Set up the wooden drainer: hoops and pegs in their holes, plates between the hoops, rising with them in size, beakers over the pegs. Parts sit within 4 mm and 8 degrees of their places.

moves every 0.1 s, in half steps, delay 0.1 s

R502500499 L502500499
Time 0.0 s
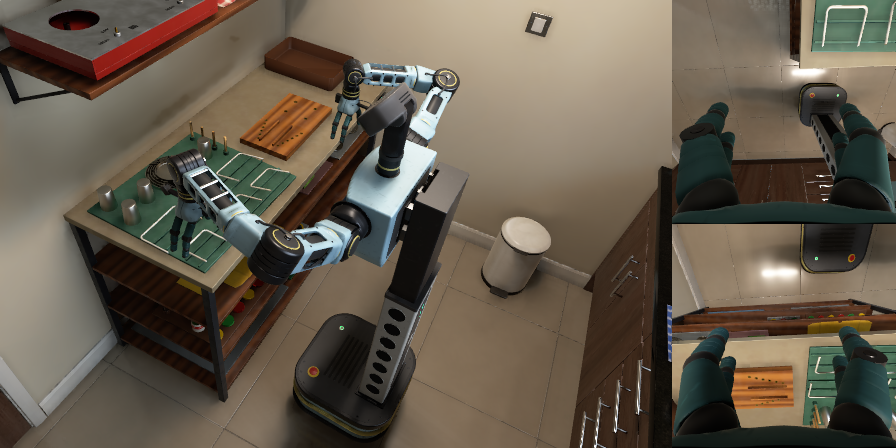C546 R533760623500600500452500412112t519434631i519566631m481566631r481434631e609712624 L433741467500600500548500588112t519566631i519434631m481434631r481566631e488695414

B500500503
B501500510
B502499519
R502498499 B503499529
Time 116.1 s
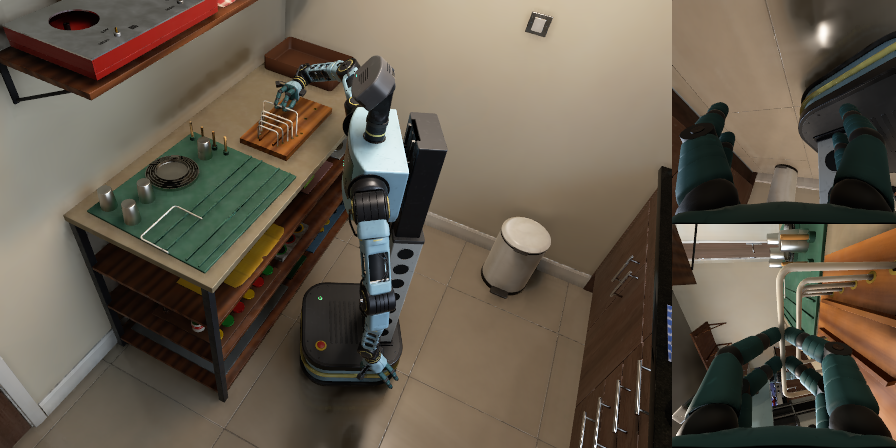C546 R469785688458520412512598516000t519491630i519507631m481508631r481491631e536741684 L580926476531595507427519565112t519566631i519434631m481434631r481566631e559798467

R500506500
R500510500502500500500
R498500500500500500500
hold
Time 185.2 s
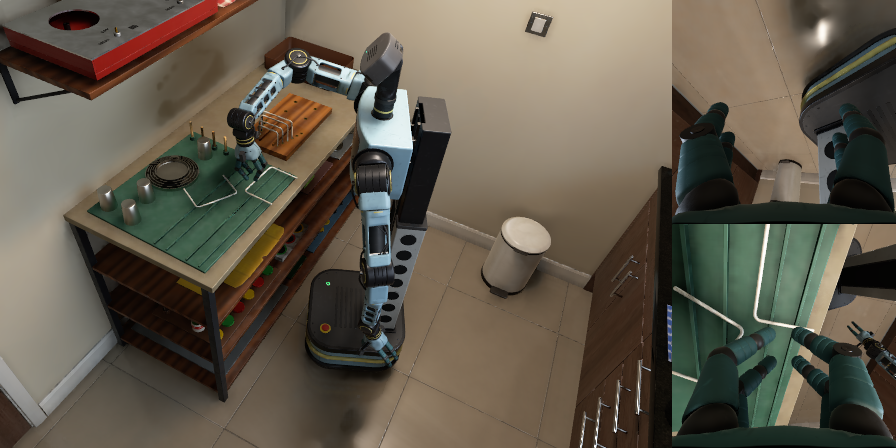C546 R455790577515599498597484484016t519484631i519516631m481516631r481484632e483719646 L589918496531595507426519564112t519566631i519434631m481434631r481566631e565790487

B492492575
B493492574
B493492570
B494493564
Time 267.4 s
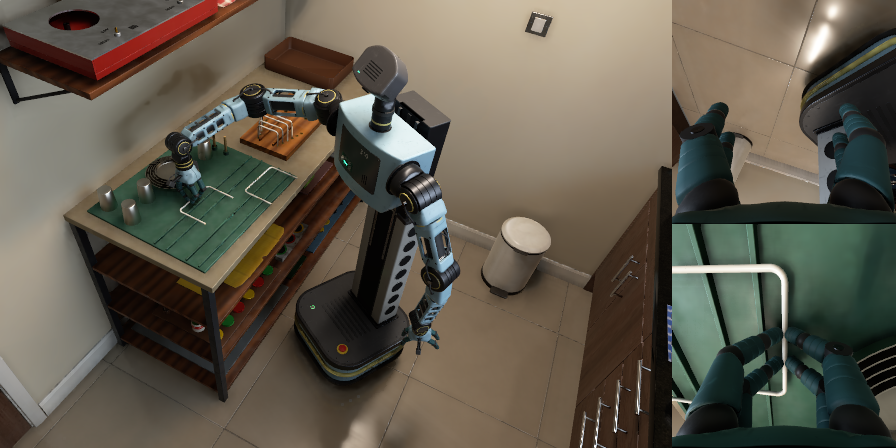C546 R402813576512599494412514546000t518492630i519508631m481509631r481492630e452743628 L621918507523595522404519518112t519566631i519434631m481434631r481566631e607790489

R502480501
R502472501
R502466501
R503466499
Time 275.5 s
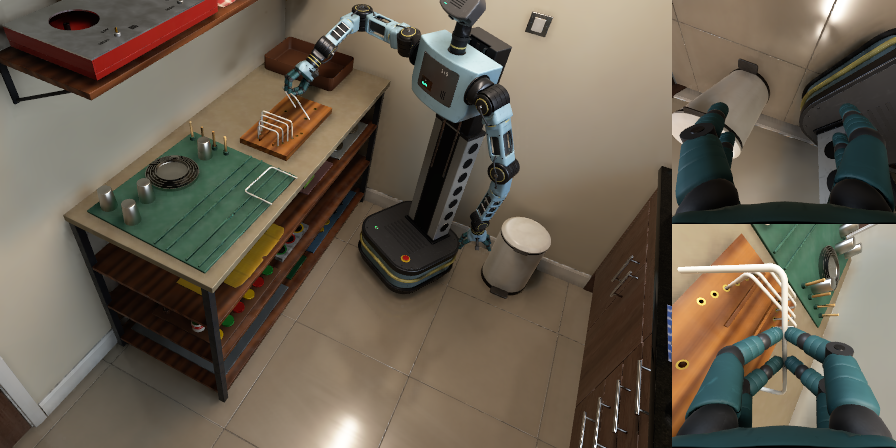C546 R477773697441564451434427484000t518492631i519508630m481508630r481492631e549731789 L701918639523595522403519517112t519566631i519434631m481434631r481566631e687790620

R498502496485468533500
R496502495485468533500
R496502495487468534500
R495502497486468536500
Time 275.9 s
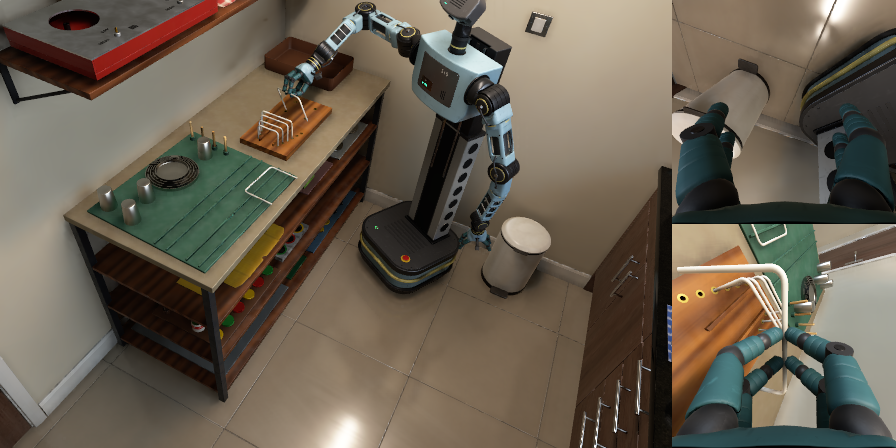C546 R476773696440548436452414480000t518492631i519508630m481508630r481492631e553730792 L701918639523595522403519517112t519566631i519434631m481434631r481566631e687790620

R498502496485468533500
R497502498486470531500
R497500498488474528500
R495500497490476524500
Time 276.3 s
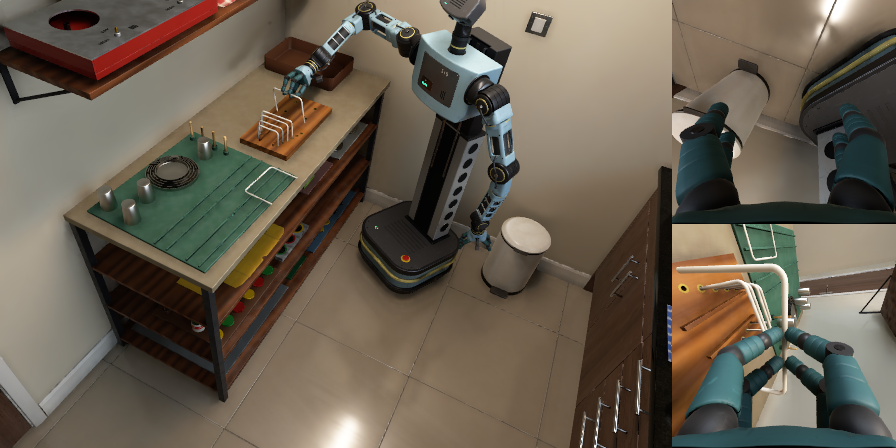C546 R475773695446531422475405480000t518492631i519508630m481508630r481492631e553731792 L701918639523595522403519517112t519566631i519434631m481434631r481566631e687790620

R496500495489474526500
R495504492488472528500
R494514490489476526500
R492522486492480521500e476528477
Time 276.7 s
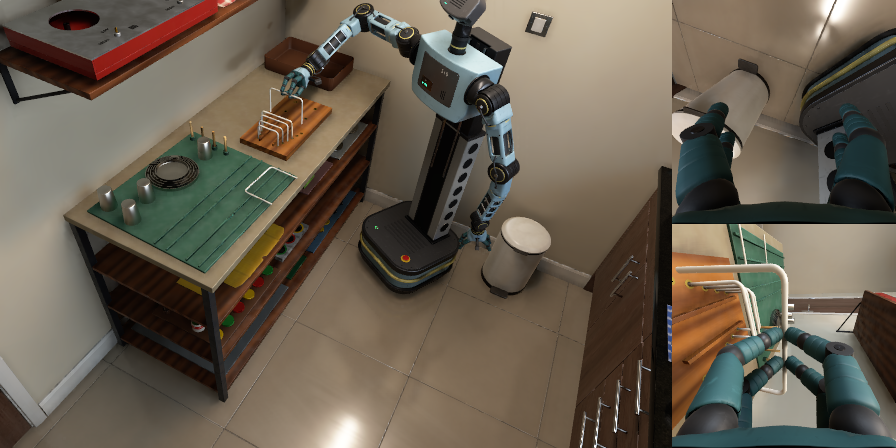C546 R474774694454518413492402484000t518492631i519508630m481508630r481492631e551733790 L701918639523595522403519517112t519566631i519434631m481434631r481566631e687790620

R492534479495488513500e479540476 Le500500500
R489540475
R492538479
R494526487
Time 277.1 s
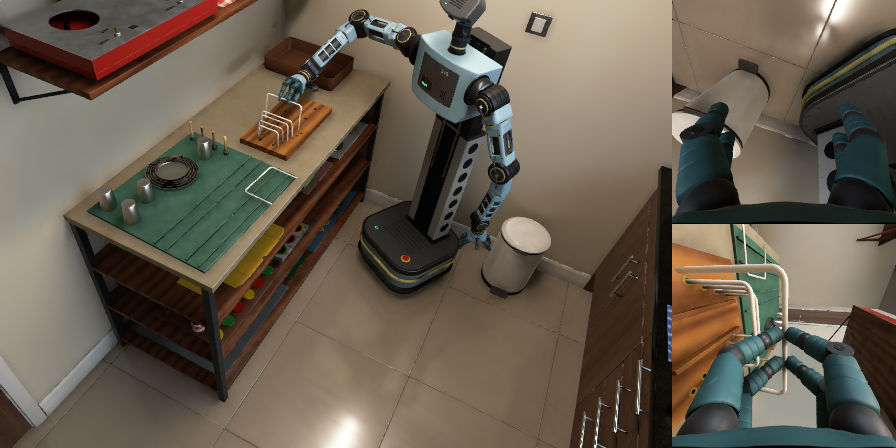C546 R473780690457515411497401485000t518492631i519508630m481508630r481492631e547739786 L701918639523595522403519518112t519566631i519434631m481434631r481566631e687790620

R498514492
hold
hold
hold
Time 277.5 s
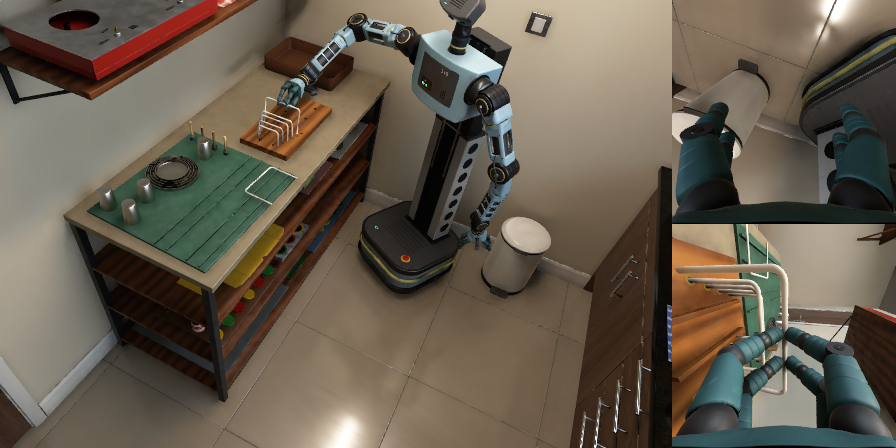C546 R472782689457515411496401485000t518492631i519508630m481508630r481492631e547741785 L701918639523595522403519517112t519566631i519434631m481434631r481566631e687790620

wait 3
R502476501
R502452501
R502426501
R502412501
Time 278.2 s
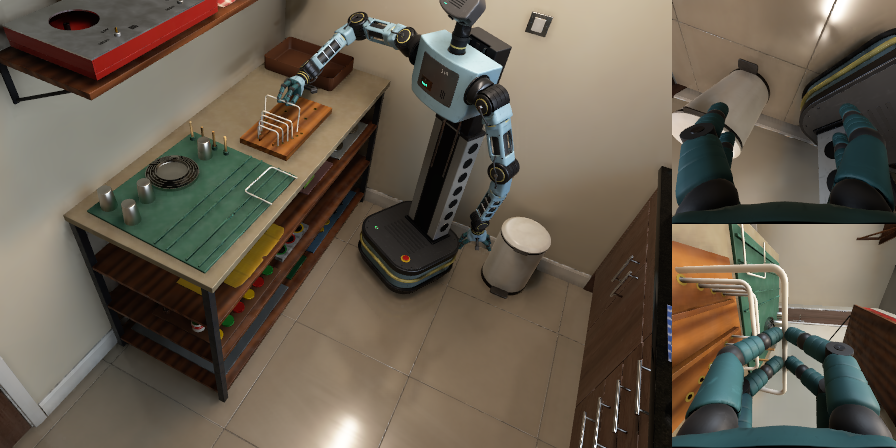C546 R472776689457515411496401485000t518492631i519508630m481508630r481492631e547738787 L701918639523595522403519517112t519566631i519434631m481434631r481566631e687790620

R503420499
R503438499r500518490
R502464501
hold
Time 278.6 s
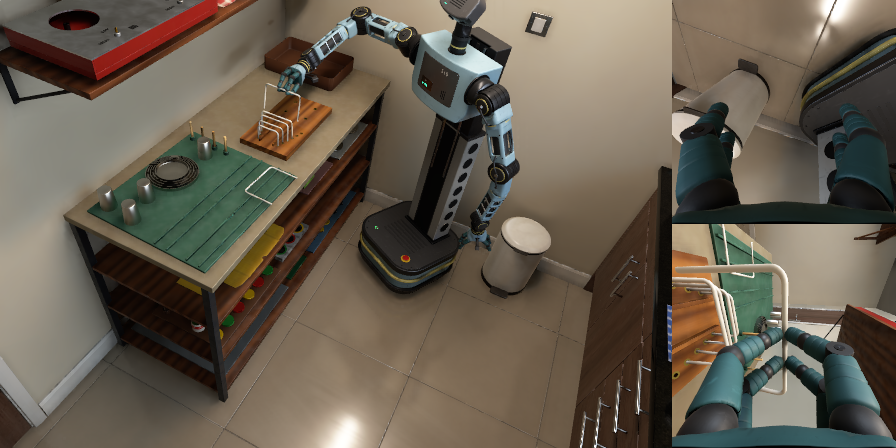C546 R472765689457515411496401485000t518492631i519508630m481508630r481492630e549734789 L701918639523595522403519517112t519566631i519434631m481434631r481566631e687790620

hold
hold
hold
R503494499 L500496500
R503480499e500482500 L500482500e500482500
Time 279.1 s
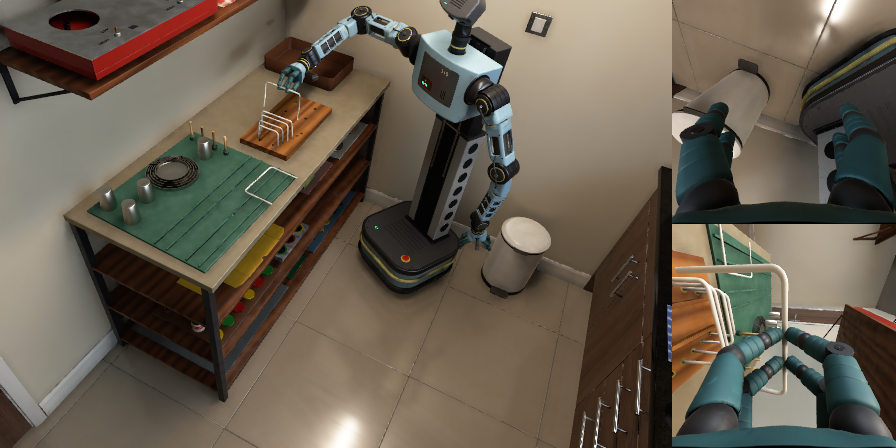C546 R472764689457515411496401485000t518492631i519508630m481508630r481492630e549734789 L701918639523595522403519517112t519566631i519434631m481434631r481566631e687790620

R503464499e500466500 L502468501e499466502
R502454501e500454500 L502456501e496456502
R502458501e498458499 L500460500e496460502
L500474500e499472502
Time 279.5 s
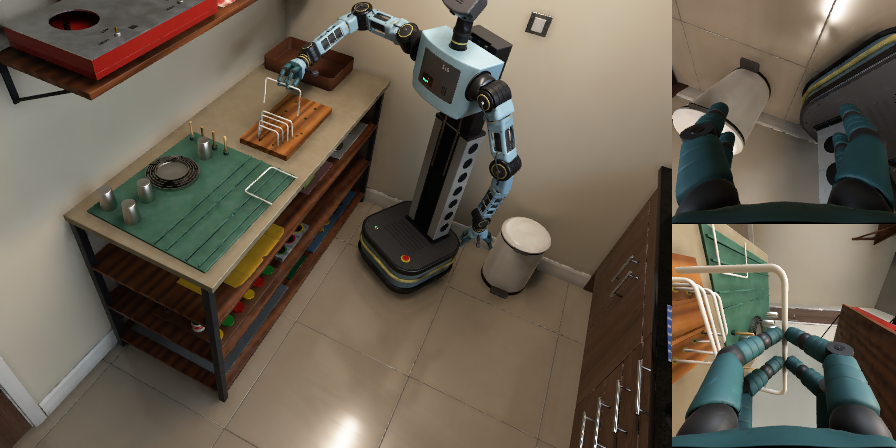C546 R472758689457515411496401485000t518492631i519508630m481508630r481492630e549728789 L701912639523595522403519518112t519566631i519434631m481434631r481566631e687784620

Le499488502
hold
R503496499
hold
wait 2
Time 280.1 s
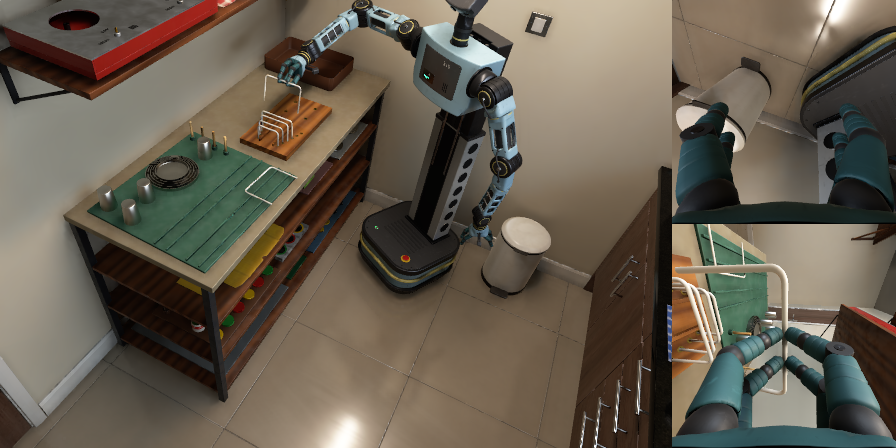C546 R472757689457515411496401485000t518492631i519508630m481508630r481492630e549726789 L701910639523595522403519518112t519566631i519434631m481434631r481566631e687782620

Ri500486494 B503501504
B511502515
L501500498 B519504528
B520504530
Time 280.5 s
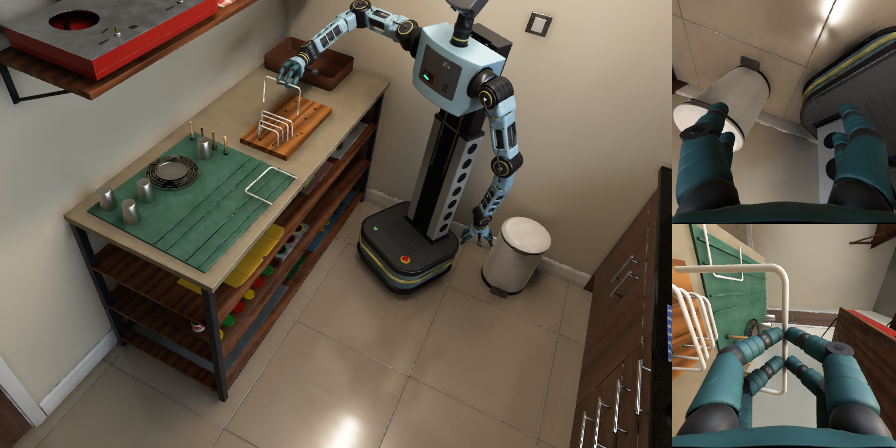C546 R469756676462515409497401485001t518492630i519509631m481508630r481492630e542726781 L700910639522595523403519512112t519566631i519434631m481434631r481566631e687782619

B513502519
hold
hold
hold
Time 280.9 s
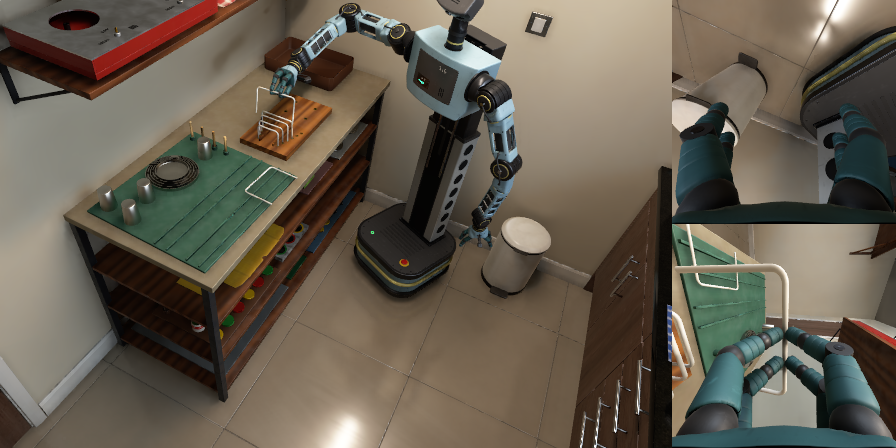C546 R468757671464515408498401485001t518492630i519509631m481508630r481492630e537726776 L700910638521595524402519510112t519566631i519434631m481434631r481566631e687782618

hold
hold
hold
hold
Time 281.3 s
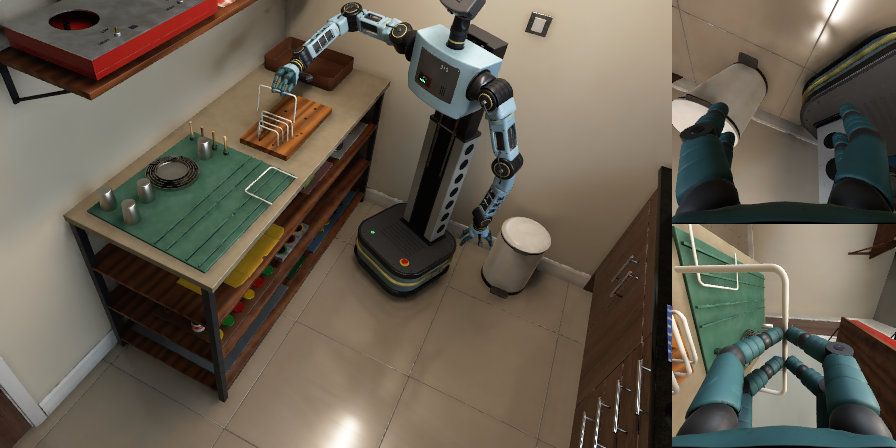C546 R468757671464515408497401484001t518492630i519509631m481508630r481492630e537726776 L700910638521595524402519510112t519566631i519434631m481434631r481566631e687782618

hold
R510490521503502500500
R514484544506504499500
R521484571507508497500
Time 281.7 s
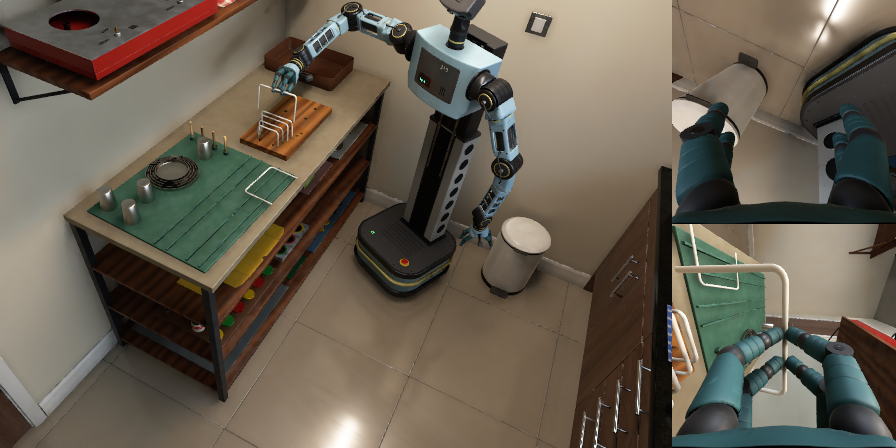C546 R469755675462517409497402483001t518492630i519509631m481508630r481492630e539724778 L700910638521595524402519510112t519566631i519434631m481434631r481566631e687782618

R526492589509510497500
R528516590511510495500e550442537
R524546580509508497500e538462526
R518576559507506497500e516488511
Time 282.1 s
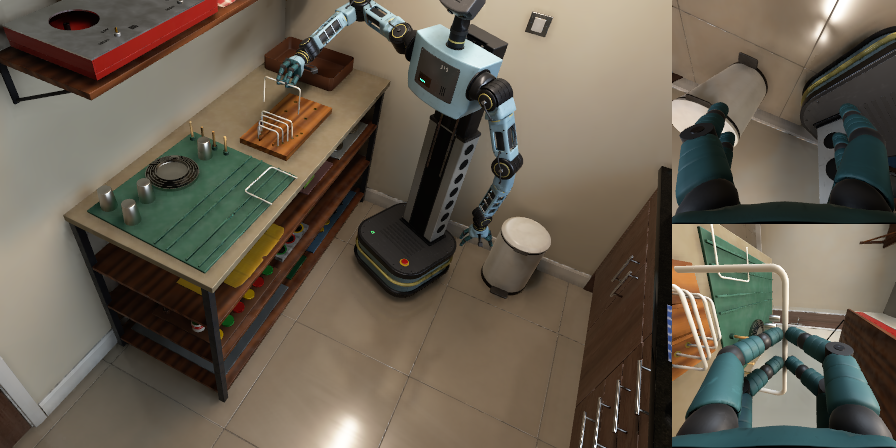C546 R473759689458523412494403478001t518492630i519509631m481508630r481492630e547715784 L700910638521595523402519510112t519566631i519434631m481434631r481566631e687782618

R511596540506504499500
R503598519i500485493
R499588502503502500500
R495572487
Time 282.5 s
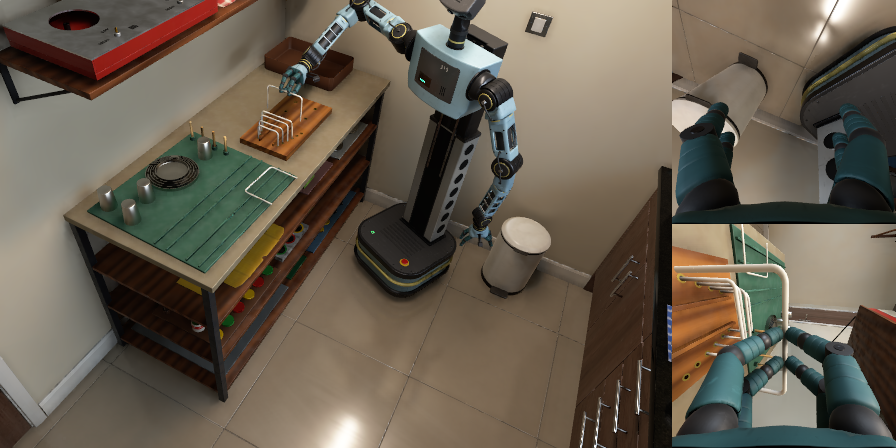C546 R473775692457524413493403477000t518492630i519509631m481508630r481492630e545719783 L700910638521595523402519510112t519566631i519434631m481434631r481566631e687782618

R494556481
R494538481
R496524485
hold
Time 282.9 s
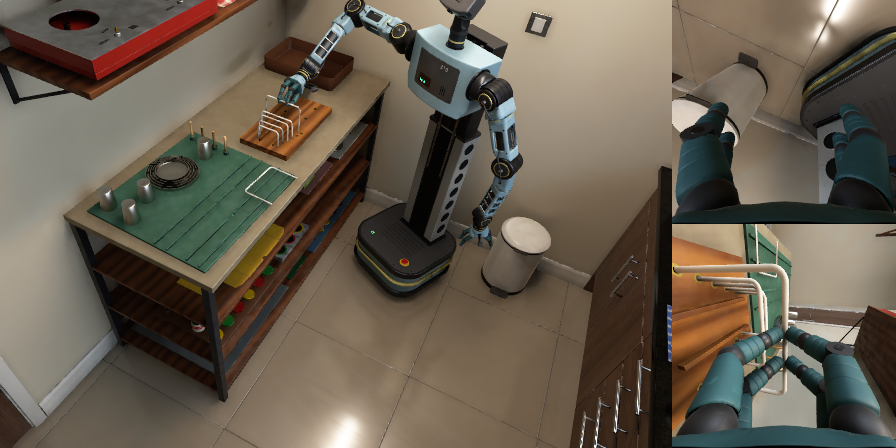C546 R472781689457525413493403476000t518492630i519509631m481508630r481492630e542723780 L700910638521595524402519510112t519566631i519434631m481434631r481566631e687782618

hold
hold
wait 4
R501502498
R500506497
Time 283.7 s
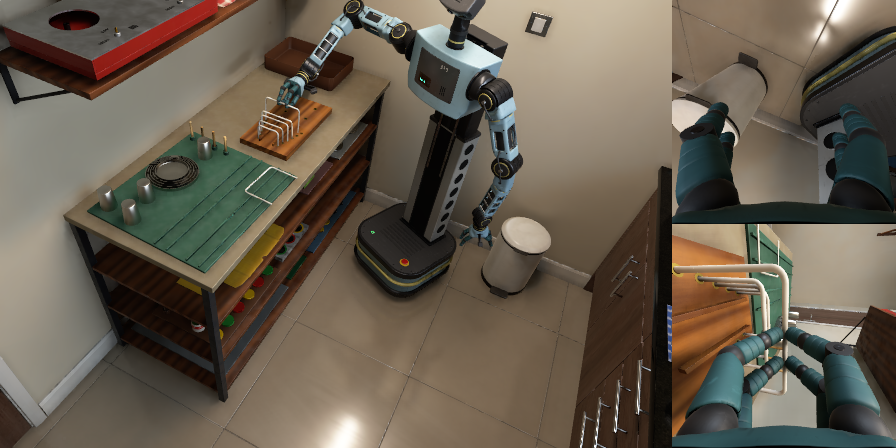C546 R472782689457525413493403476000t518492630i519509631m481508630r481492630e541724780 L700910638521595524402519510112t519566631i519434631m481434631r481566631e687782618

R498508496
R498510496
R499510494
hold
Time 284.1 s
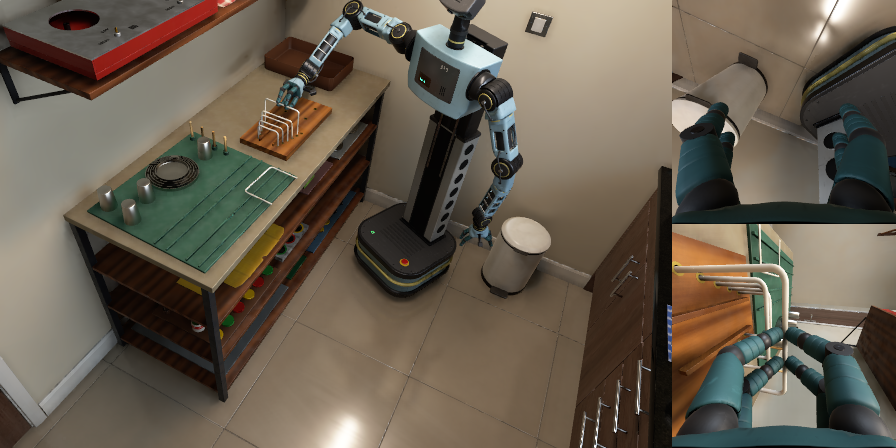C546 R471784689457525413493403476000t518492630i519509631m481508630r481492630e540725779 L700910638521595524402519510112t519566631i519434631m481434631r481566631e687782618

R500504497
R501502498
R501502498
R501502496
